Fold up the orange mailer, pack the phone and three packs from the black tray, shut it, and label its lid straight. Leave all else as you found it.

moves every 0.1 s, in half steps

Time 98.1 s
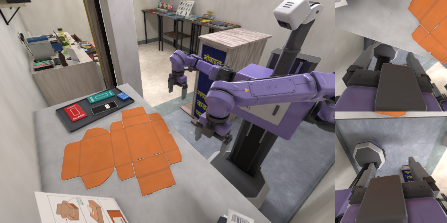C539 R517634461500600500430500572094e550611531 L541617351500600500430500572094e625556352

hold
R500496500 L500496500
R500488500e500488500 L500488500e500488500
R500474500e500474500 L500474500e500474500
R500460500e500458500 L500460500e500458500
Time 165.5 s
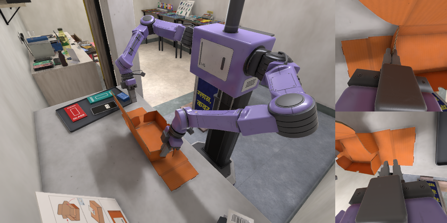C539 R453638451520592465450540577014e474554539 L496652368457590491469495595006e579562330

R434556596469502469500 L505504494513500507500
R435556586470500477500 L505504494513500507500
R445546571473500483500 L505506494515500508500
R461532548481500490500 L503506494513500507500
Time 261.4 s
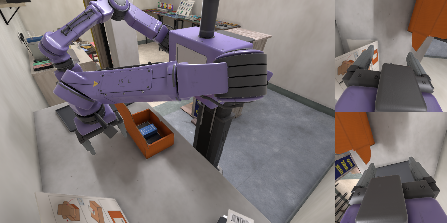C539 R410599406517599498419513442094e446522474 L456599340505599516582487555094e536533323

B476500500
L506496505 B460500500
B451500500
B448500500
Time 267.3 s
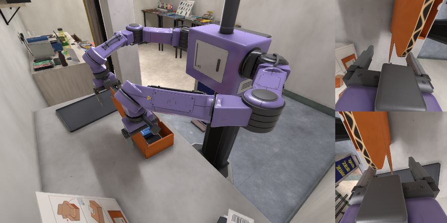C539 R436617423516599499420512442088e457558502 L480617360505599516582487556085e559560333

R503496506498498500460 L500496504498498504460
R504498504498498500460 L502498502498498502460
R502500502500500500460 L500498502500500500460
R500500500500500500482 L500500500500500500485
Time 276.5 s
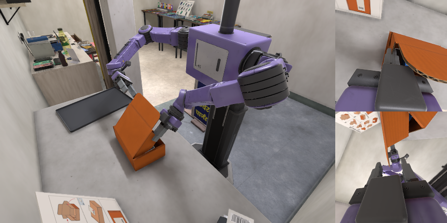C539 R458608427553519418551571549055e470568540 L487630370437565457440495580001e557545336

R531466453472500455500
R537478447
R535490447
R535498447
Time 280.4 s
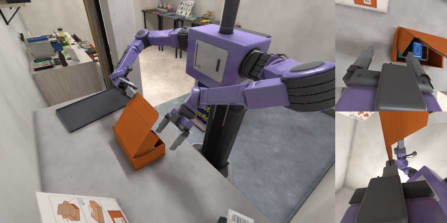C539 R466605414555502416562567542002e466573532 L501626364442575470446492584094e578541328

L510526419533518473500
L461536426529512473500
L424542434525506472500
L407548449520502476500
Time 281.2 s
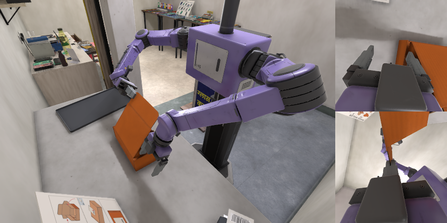C539 R466605414555502416562567542002e466572532 L483641348460591492448485584094e572543330

L496528502
L500520500
L500514500
hold
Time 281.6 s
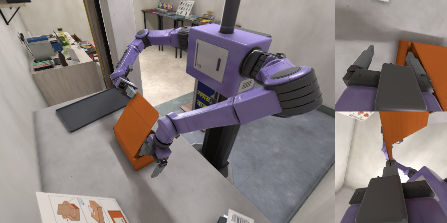C539 R466605414555502416562567542002e466572532 L483643348459591493448484584093e570545330

hold
R506508503495498510500
R513518507488498519500
R523530514481498530500
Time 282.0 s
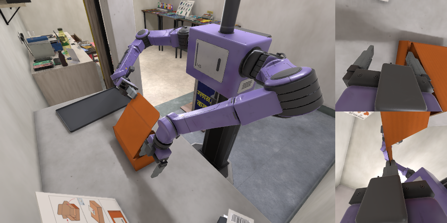C539 R467606415554502416558572539002e466573532 L483643348459591493449483584093e571545330

R529538517474498540500
R528546519471498545500
R528548519469498549500
R525552516469498549500
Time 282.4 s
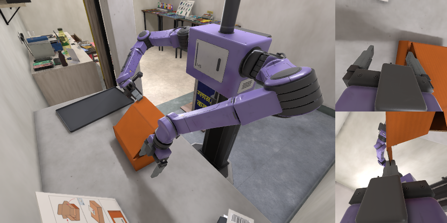C539 R472613418554501416538589525002e468575535 L483643348459591493449483584094e570545330

R523554514469498549500
R521554512469500549500
R517556510469500549500e510532503
R513558507469500549500
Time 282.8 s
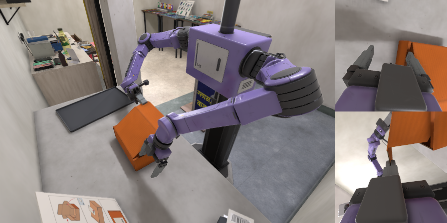C539 R476621421554500416512599508002e469579536 L483643348459591493449483584094e570545330

R511558507469500549500
R510558505469500551500
R506556503469500551500
R500546498469500551500
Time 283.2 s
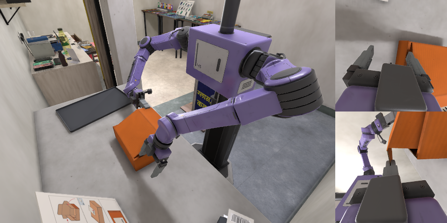C539 R478630422554499416485598490002e471585535 L483643348459591493449483584094e570545330

R495534493469500549500
R487522489469500549500
R483512486469502549500
R479506484469502549500
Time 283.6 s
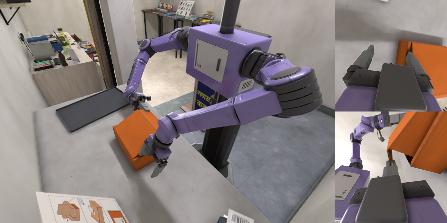C539 R476633421554499416460587472002e471588533 L483643348459591493449483584094e571545330

R478504482469502549500
R476500480469502549500
R474500479469502549500
R472498477467502549500
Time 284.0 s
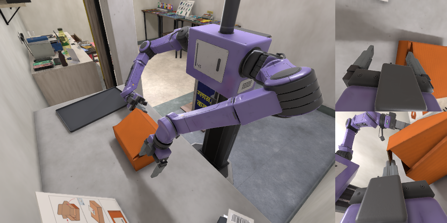C539 R473633419555498416439567458002e470590531 L483643348459591493449483584094e571545330

R472498477469502549500
R474496479474504542500
R479498484479504532500e503514492
R485498487488504521500
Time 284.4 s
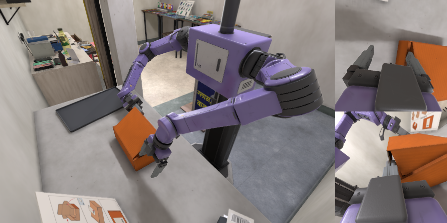C539 R470633417555497417426545450002e470592528 L483643348459591493449483584094e571545330

R491498491495502510500
R497494494504502496500
R500492498514502483500
R502484500523502470500
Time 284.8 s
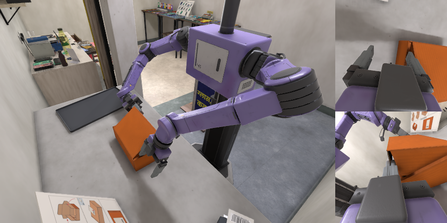C539 R469632416555498417427546450002e470592528 L483643348459591493449483584093e571545330

R504478500530502461500
R504472500532502455500
R504472500535502453500
R504470500535502451500
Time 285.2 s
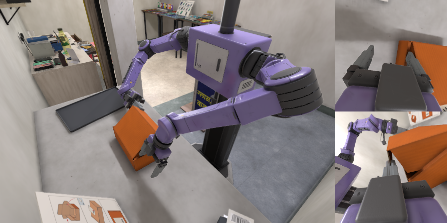C539 R470628417555498416441570460002e469588530 L483643348459591493449483584093e571545330

R502470500535502451500
R500468498535502453500
R498466496535502453500
R498466496535502453500
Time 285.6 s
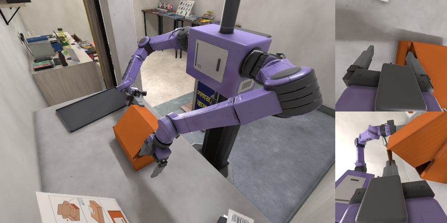C539 R471622417554499416463590476002e469584532 L483643348459591493449483584093e571545330

R496466496533500453500
R496472496528500461500
R494478495523500470500
R496486496514500481500
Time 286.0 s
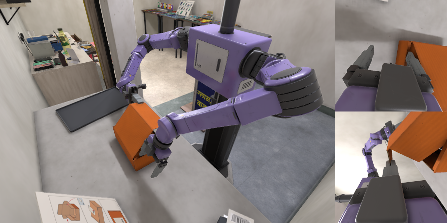C539 R471617417554500416487599491002e468580533 L483643348459591493449483584094e571545330

Re502502502
hold
hold
hold
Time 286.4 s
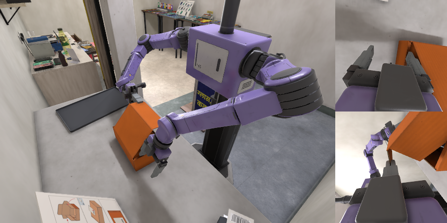C539 R470616417554500416491599494002e468581533 L483643348459591493449483584094e571545330

hold
R500502498502500502540
R500502498502500502540
R498502498502500502540
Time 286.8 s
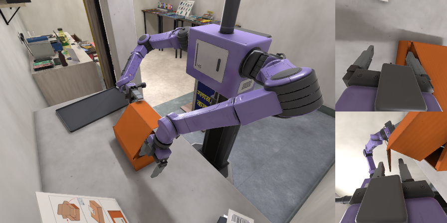C539 R471616417554500416490599494045e468580533 L483643348459591493449483584094e571545330

R498502500500500500540
R498500500500500500531
hold
R498500498
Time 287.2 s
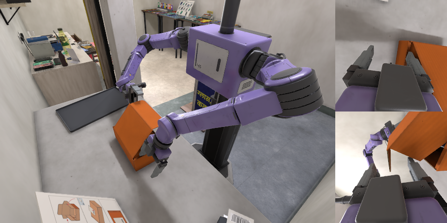C539 R471616417554501416490599494090e468580534 L483643348459591493449483584094e571545330

hold
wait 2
R489502513
R475502534
R457496554503496510500
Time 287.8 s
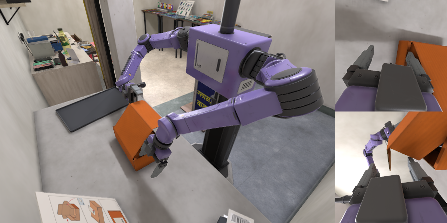C539 R469616418554501416490599494090e469580534 L483643348459591493449483584094e571545330

R442484563507490529500
R439472552511480551500
R445466531516474568500
R455462508517470576500
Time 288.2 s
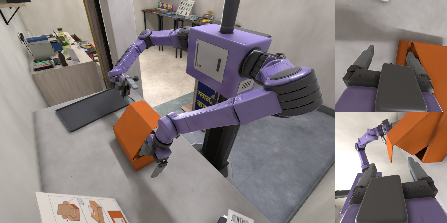C539 R461614427558514420473596497090e469574537 L483643348459591493449483584093e571545330

R461460492518468580500
R465458485518468580500
R470458479518468582500
R474460475518468582500e478460462
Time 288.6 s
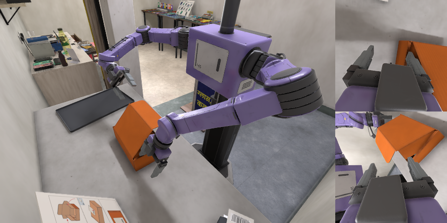C539 R455607426557548434434575497090e466566533 L483643348459591493449483584094e571545330

R479464468518466580500
R488470457520464580500
R502476440523464579500
R520486422523462575500
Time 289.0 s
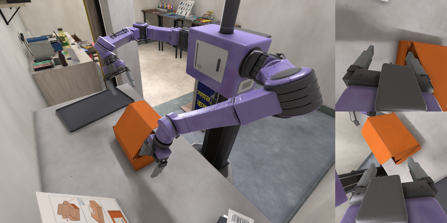C539 R452601421540577451409539487090e462559524 L483643348459591493449483584093e571545330

R538498403524464567500e476450377
R551508390526464561500e483452360
R560512383527466557500e495454343
R562514381527466555500e512450334
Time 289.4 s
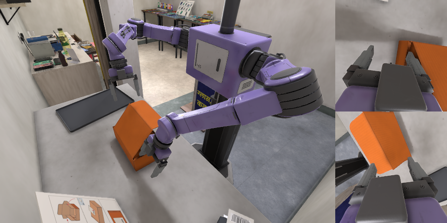C539 R460601403512595471405502468090e458551502 L483643348459591493449483584094e571545330

R564514382525466555500e529456330
R557512391523468550500
R549512410518472542500
R534508437513480529500
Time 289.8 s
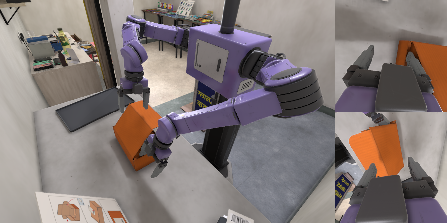C539 R468602387490598484414483452090e464544476 L483643348459591493449483584094e570545330

R517506466
R505504486
hold
hold
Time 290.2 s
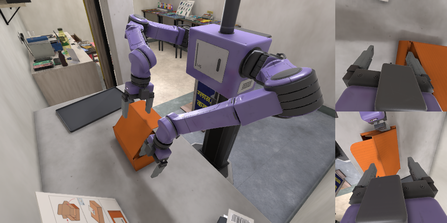C539 R472603381481597487419477445090e467542470 L483643348459591493449483584093e571545330

hold
hold
hold
R504510504 L502514500
R511520509 L502516500
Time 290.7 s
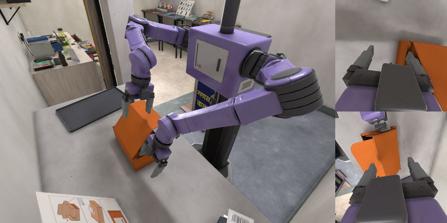C539 R472604381482597487419478445090e467542470 L483643348459591493449483584094e571545330

R521532514e493512507 L502520500
R526538519e491516509 L502524498
R528544519
R526548519
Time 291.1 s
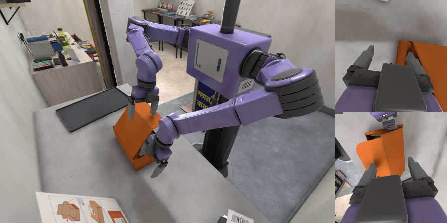C539 R477610384481597487419477445090e465544471 L483643348458590494449481584094e571546329

R523552516
R519554514
R513556509
R506558505e494530497 L502522498
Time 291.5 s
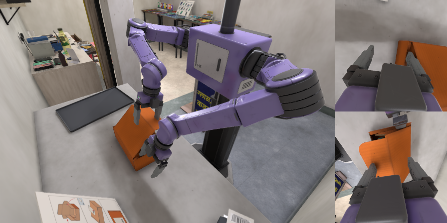C539 R480617386481597487419477445090e465547471 L483643348457590494449481584094e571546329

R492558495
R479554486
R466546479
R458538474
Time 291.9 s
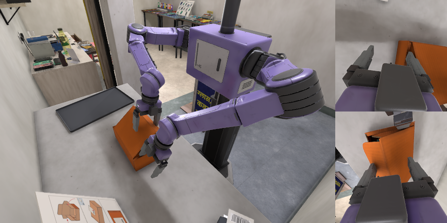C539 R478626385482598487419478445090e464552470 L483643348457590494449481584094e571546329

R460532474
R466524479
R477518486
R485510490
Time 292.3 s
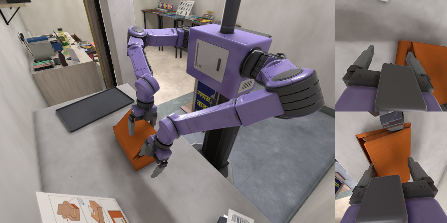C539 R474630382482598488419478445090e465555468 L483643348457590494449481584094e571546329

hold
hold
hold
R494506495505500492500e500512498
R496508498510500485500
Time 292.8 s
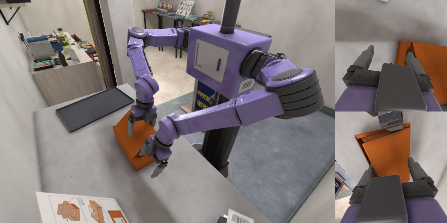C539 R474630382482598488419478445090e465556467 L483643348457590494449481584094e571546329

R496512498514498479500
R496514498516498477500
R498522500514498479500
R502528500512500481500
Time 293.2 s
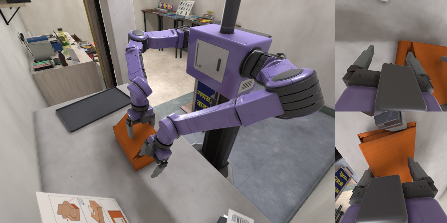C539 R474632382493600495418492443090e466559465 L483643348457590494449481584094e571546329

R506530505
R513528509505500494500
R530518521e493506513
R547512535e488502523
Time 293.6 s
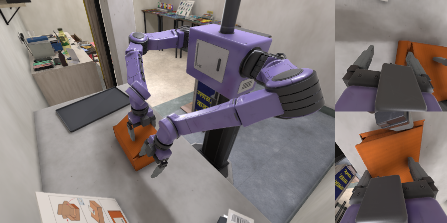C539 R476636383499600499418499443091e466561464 L483643348457590494449481584094e571546329

R562502544
R566494547
R568492547
R564496544
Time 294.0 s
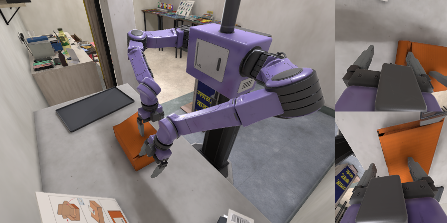C539 R486635390499600499418499443090e464558469 L483643348457590495449481584094e571546329

R547508533
R526520521e497506506
R509528509e498522502
R504534502e498526502
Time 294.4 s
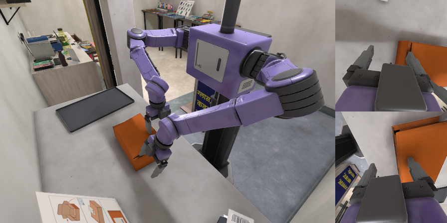C539 R492637395499600499418499443090e464558470 L483643348457590495449481584094e571546329

R500534500e500522496
R500534500
R498530500
R498524500
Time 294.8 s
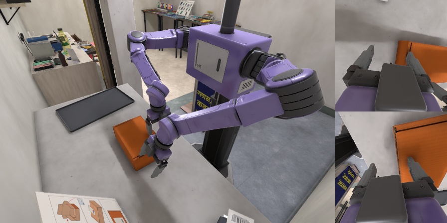C539 R493642395500600500418499443090e464561469 L483643348457590494449481584094e571546329

hold
R498510500
hold
hold
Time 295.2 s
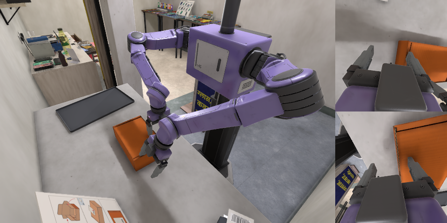C539 R493643395499600499418499443090e464561469 L483643348457590494449481584094e571546329

R496476498 L502494498
R492450501500500496500 L508464497491504491500
R460434514495500493500e481472550 L539440488483518488500
R430438535489500491500e470484585 L577420477475534486500e579454492
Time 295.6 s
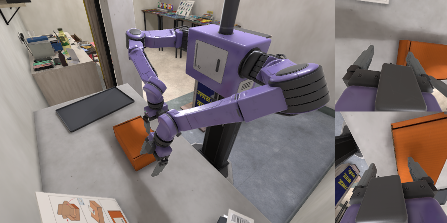C539 R489636396502600498418500443090e463558472 L485637347461592492452487587094e573542330

R405448551487500491500e465498611 L609420470470548481500e610462487
R394452556485500490500e473502618 L620424463466554479500e624474488
R390456554485500489500e481506615 L621432453462554476500e627488492
R388458553483500488500e489504609 L618442443460554476500
